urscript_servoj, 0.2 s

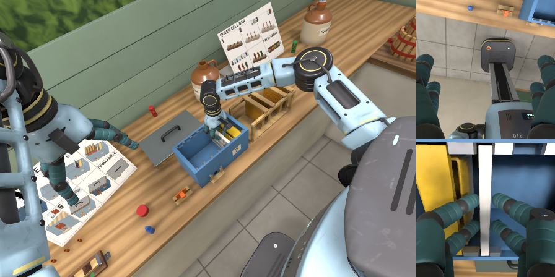R joints 105 35 -118 79 106 -74 -44, 555 -214 990, 0 0 -100, 15 99 0, 13, tips 19 -14 131, 19 15 131, -19 14 131, -19 -15 131. L joints 145 15 -120 50 -42 115 -58, 477 161 1379, 0 0 -100, 0 -100 0, 112, tips 19 66 131, 19 -66 131, -19 -66 131, -19 66 131. Torso joints 751. Base. Camera 178 133 1673, 46 -36 -81, -75 -64 -15
servoj([1.8292, 0.6170, -2.0535, 1.3730, 1.8544, -1.2963, -0.7600]) # right
rq_move(226) # right
set_thumb([0.019, -0.014, 0.131]) # right
set_index([0.019, 0.015, 0.131]) # right
set_middle([-0.019, 0.014, 0.131]) # right
set_ring([-0.019, -0.015, 0.131]) # right
servoj([2.5292, 0.2690, -2.0923, 0.8812, -0.7359, 2.0104, -1.0164]) # left
rq_move(0) # left
set_thumb([0.019, 0.066, 0.131]) # left
set_index([0.019, -0.066, 0.131]) # left
set_middle([-0.019, -0.066, 0.131]) # left
set_ring([-0.019, 0.066, 0.131]) # left
set_torso([0.751])
set_base([0.000, 0.000, 0.0000])

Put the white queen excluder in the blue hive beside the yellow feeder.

servoj([1.8659, 0.6263, -2.0339, 1.3766, 1.8707, -1.3443, -0.7651]) # right
rq_move(190) # right
set_thumb([0.019, -0.024, 0.131]) # right
set_index([0.019, 0.022, 0.131]) # right
set_middle([-0.019, 0.022, 0.131]) # right
set_ring([-0.019, -0.024, 0.131]) # right
servoj([2.5299, 0.2695, -2.0922, 0.8826, -0.7356, 2.0101, -1.0156]) # left
set_base([0.000, 0.000, 0.0003])
